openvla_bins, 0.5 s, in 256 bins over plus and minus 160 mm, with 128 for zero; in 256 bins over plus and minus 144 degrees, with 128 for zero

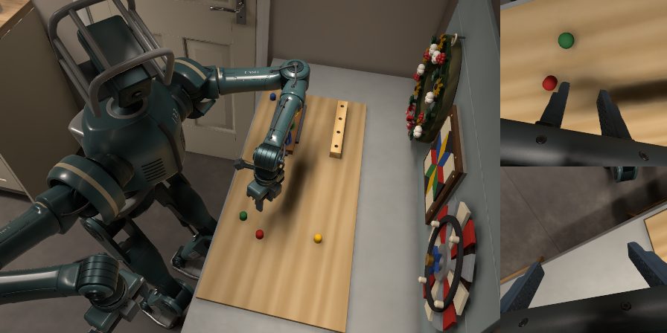R -260 321 873, 0 63 78, 47 -68 56, 110. L 43 106 1225, -1 62 78, 65 -59 47, 37. Base. Camera 1121, 0 -63 -78

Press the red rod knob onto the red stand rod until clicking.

128 128 128 128 128 128 255 118 177 118 128 128 128 86 128 128 128
